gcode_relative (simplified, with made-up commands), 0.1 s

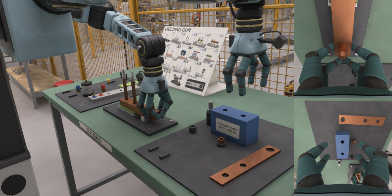R 442 -383 165, 0 0 -100, -100 -1 0, 71, tips 18 -44 131, 19 44 131, -19 44 131, -19 -44 131. L 333 -129 41, 0 0 -100, 100 0 0, 30, tips 19 23 131, 19 -24 131, -19 -7 126, -19 7 126. Base. Camera -129 -778 381, 52 79 -33, 81 -58 -9

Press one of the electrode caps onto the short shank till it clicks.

T1 G91 G1 X0.0 Y0.0 Z0.0 A0.0 B0.0 C0.0 S71.7
T2 G91 G1 X-0.6 Y0.6 Z0.0 A0.0 B0.0 C0.0 S16.5
T2 M100 (thumb) 0.5 12.2 3.9
T2 M100 (index) 0.0 -19.1 6.5
T2 M100 (middle) 0.0 0.0 1.0
T2 M100 (ring) 0.0 2.6 0.6
